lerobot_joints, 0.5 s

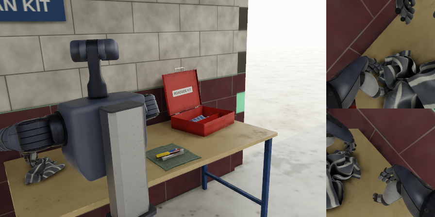R joints 66 16 -70 60 42 -58 38, 716 -78 78, 0 0 -100, 99 16 0, 45, tips 15 17 124, 21 77 126, 4 77 125, -13 77 121, -27 79 109. L joints 75 14 -102 43 82 -32 15, 737 109 18, 1 0 -100, -93 37 -1, 54, tips 15 -12 124, 21 -81 125, 4 -82 125, -12 -82 122, -28 -84 109. Torso joints 732. Base. Camera -832 429 697, 74 -62 -25, -65 -76 -4
{"right_j1.pos": 65.8, "right_j2.pos": 16.0, "right_j3.pos": -70.0, "right_j4.pos": 60.3, "right_j5.pos": 42.0, "right_j6.pos": -57.8, "right_j7.pos": 37.6, "right_grip.pos": 47, "right_thumb_x.pos": 15.2, "right_thumb_y.pos": 16.7, "right_thumb_z.pos": 124.3, "right_index_x.pos": 21.1, "right_index_y.pos": 76.8, "right_index_z.pos": 125.6, "right_middle_x.pos": 3.6, "right_middle_y.pos": 76.6, "right_middle_z.pos": 125.3, "right_ring_x.pos": -12.7, "right_ring_y.pos": 77.2, "right_ring_z.pos": 121.2, "right_little_x.pos": -27.4, "right_little_y.pos": 79.2, "right_little_z.pos": 109.2, "left_j1.pos": 75.1, "left_j2.pos": 14.3, "left_j3.pos": -102.3, "left_j4.pos": 42.8, "left_j5.pos": 82.2, "left_j6.pos": -31.7, "left_j7.pos": 14.7, "left_grip.pos": 56, "left_thumb_x.pos": 14.7, "left_thumb_y.pos": -12.3, "left_thumb_z.pos": 124.0, "left_index_x.pos": 20.6, "left_index_y.pos": -81.0, "left_index_z.pos": 125.0, "left_middle_x.pos": 4.3, "left_middle_y.pos": -81.6, "left_middle_z.pos": 124.9, "left_ring_x.pos": -12.5, "left_ring_y.pos": -82.1, "left_ring_z.pos": 122.0, "left_little_x.pos": -27.5, "left_little_y.pos": -83.6, "left_little_z.pos": 109.2, "t1.pos": 731.7, "forward.pos": 0.0, "left.pos": 0.0, "turn_left.pos": 0.0}

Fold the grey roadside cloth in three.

{"right_j1.pos": 65.9, "right_j2.pos": 15.7, "right_j3.pos": -70.0, "right_j4.pos": 59.6, "right_j5.pos": 42.2, "right_j6.pos": -57.6, "right_j7.pos": 37.3, "right_grip.pos": 47, "right_thumb_x.pos": 14.8, "right_thumb_y.pos": 16.6, "right_thumb_z.pos": 125.0, "right_index_x.pos": 21.1, "right_index_y.pos": 76.9, "right_index_z.pos": 125.6, "right_middle_x.pos": 3.7, "right_middle_y.pos": 76.7, "right_middle_z.pos": 125.3, "right_ring_x.pos": -12.6, "right_ring_y.pos": 77.2, "right_ring_z.pos": 121.2, "right_little_x.pos": -27.1, "right_little_y.pos": 79.4, "right_little_z.pos": 109.5, "left_j1.pos": 73.6, "left_j2.pos": 13.0, "left_j3.pos": -101.4, "left_j4.pos": 39.8, "left_j5.pos": 83.3, "left_j6.pos": -31.1, "left_j7.pos": 12.0, "left_grip.pos": 56, "left_thumb_x.pos": 14.9, "left_thumb_y.pos": -11.7, "left_thumb_z.pos": 124.0, "left_index_x.pos": 21.0, "left_index_y.pos": -81.5, "left_index_z.pos": 125.5, "left_middle_x.pos": 4.4, "left_middle_y.pos": -81.6, "left_middle_z.pos": 124.9, "left_ring_x.pos": -12.5, "left_ring_y.pos": -82.3, "left_ring_z.pos": 122.0, "left_little_x.pos": -27.4, "left_little_y.pos": -83.7, "left_little_z.pos": 109.2, "t1.pos": 731.6, "forward.pos": 0.0, "left.pos": 0.0, "turn_left.pos": 0.0}
